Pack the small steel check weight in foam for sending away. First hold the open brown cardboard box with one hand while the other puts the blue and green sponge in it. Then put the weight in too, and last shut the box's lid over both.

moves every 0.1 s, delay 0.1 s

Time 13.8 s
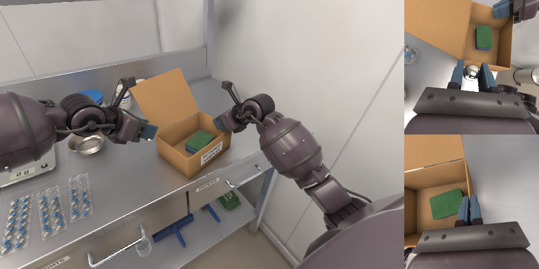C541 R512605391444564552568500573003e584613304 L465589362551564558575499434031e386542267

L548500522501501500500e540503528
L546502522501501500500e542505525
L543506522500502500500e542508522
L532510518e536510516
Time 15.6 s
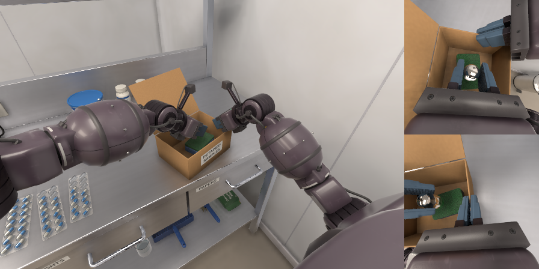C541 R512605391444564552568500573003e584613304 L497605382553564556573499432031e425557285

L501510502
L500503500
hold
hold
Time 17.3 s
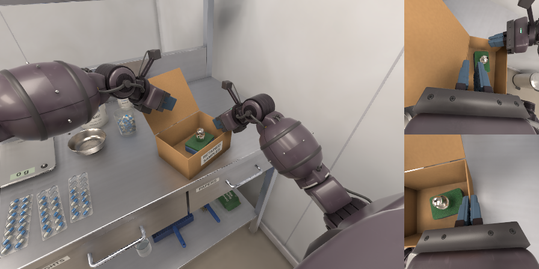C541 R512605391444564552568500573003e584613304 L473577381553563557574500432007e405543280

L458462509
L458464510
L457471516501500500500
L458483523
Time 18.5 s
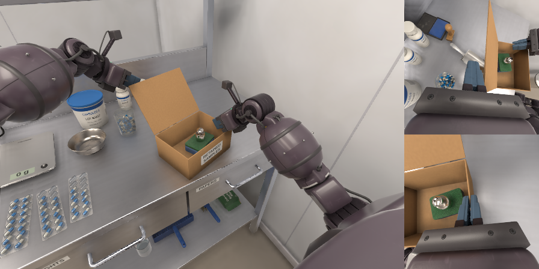C541 R512605391444564552568500573003e584613304 L448572396554561558573500432000e414544284

R500500499500500500523 L529487471
R500500500 L531487471
L531490469
R500499500 L531495469
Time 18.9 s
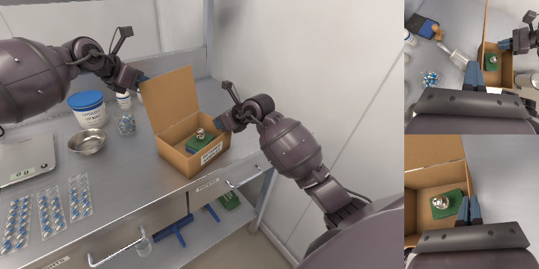C541 R512606391444564552568500573003e584613304 L461567385554561558574500432000e402540279

L530500471
R506491494 L526503476
R514480487 L521505481
R524471481 L517507483499500500500
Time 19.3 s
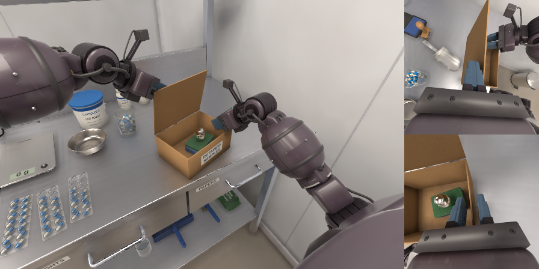C541 R513603390444564552568500573026e585613304 L472567374554561558573500432000e397535276

R532469479500500500540 L517509483
R537471481499500500540e527491490 L519514481e500496500
R540475484499500500528e527491488 L522521479
R536480487e524492488 L523527479
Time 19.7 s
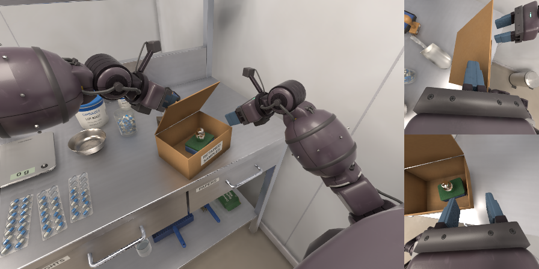C541 R527591382444564552568500573061e596610301 L480572366554561558573500432000e397533276

R529485490 L522532480
R517491494 L517535483
L513536487
L510533491
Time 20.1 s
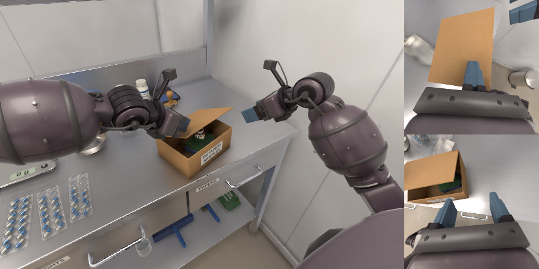C541 R537585378444565552568500573067e604607297 L488585359554562558573500432000e398539277

L507529494e504521500
L504523497e503515499
R500500500 L501518499e502512499
L500511500e501508499
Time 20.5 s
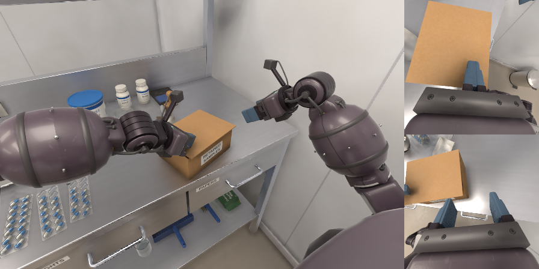C541 R537585378444565552568500573067e604607296 L491596357554562558573500432000e400549277

L500506499e501503499
Le501502500
hold
hold
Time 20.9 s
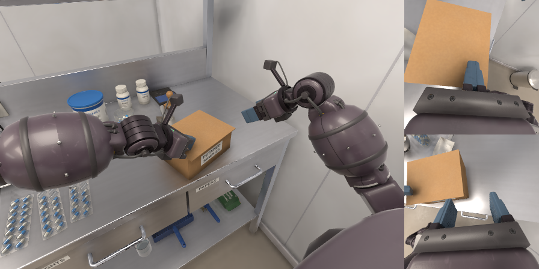C540 R537585378444565552568500573067e604607297 L491597357554561558573500432000e400550277

L499505501
hold
R500499502
hold
R500500501
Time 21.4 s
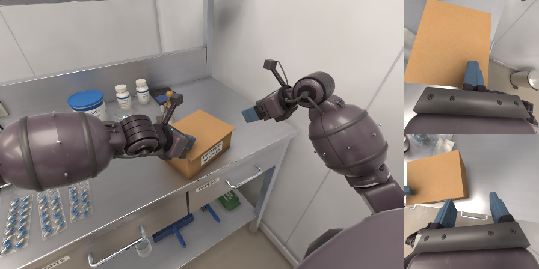C540 R537585378444565552568500573067e604607297 L491597357554561558573500432000e400550277

hold
hold
L496492495499500500540
L491478489499500500540
R500499500 L488466481500500500540
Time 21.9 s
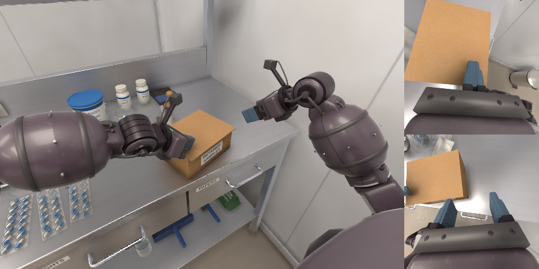C541 R537585378444565552568500573067e604606296 L490595355554561557573499432000e399550276

L488465472500500501540e476478486
L488469468500500501540e475480484
L489472469500500500540e477483483
L491479473500500500529e481488485
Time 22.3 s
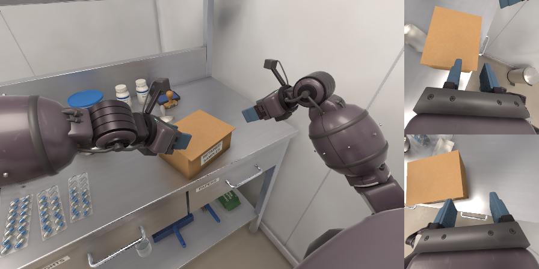C541 R537585378444565552568500573067e604606297 L485582344553562558573500432046e390542271

L493484480e487490489
L497492489
hold
hold
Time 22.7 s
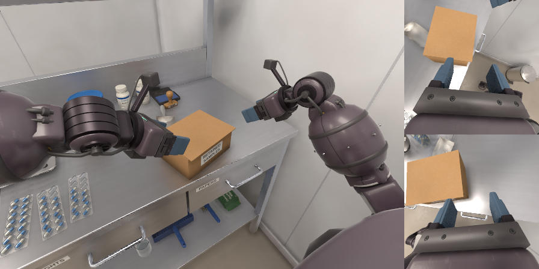C541 R537585378444565552568500573067e604607297 L483576337553562558573500432068e384538266

hold
hold
hold
hold
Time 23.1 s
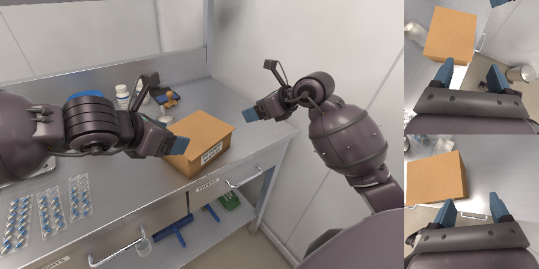C541 R537585378444565552568500573067e604607297 L483576337553562558573500432068e384538266

hold
hold
hold
hold
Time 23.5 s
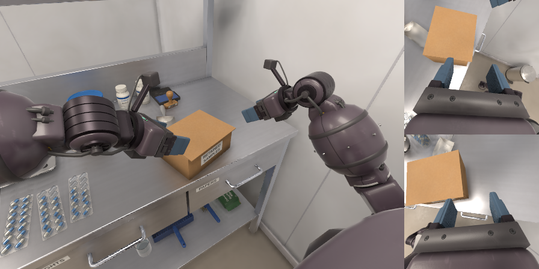C541 R537585378444565552568500573067e604607297 L483576337553562558573500432068e384538266

done
